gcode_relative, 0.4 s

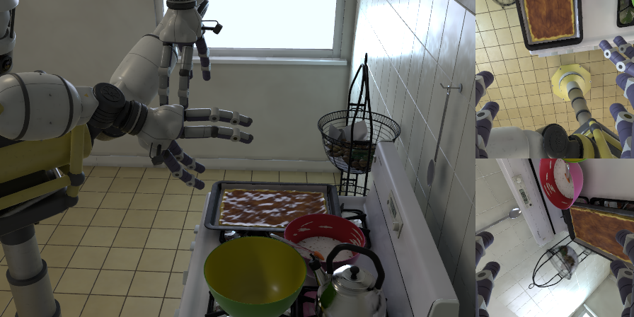R 495 449 359, 35 78 -52, -59 -25 -77, 202, tips 29 -117 235, 29 117 235, -29 117 235, -29 -116 235. L 253 512 466, 0 0 -100, 61 -79 0, 202, tips 29 117 235, 29 -117 235, -29 -117 235, -29 117 235. Camera 1507 -308 1038, -68 55 -48, 63 77 -1

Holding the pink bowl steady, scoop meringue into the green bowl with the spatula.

T1 G91 G1 X2.6 Y-16.4 Z-10.2 A-6.6 B-4.4 C-0.3 S201.7
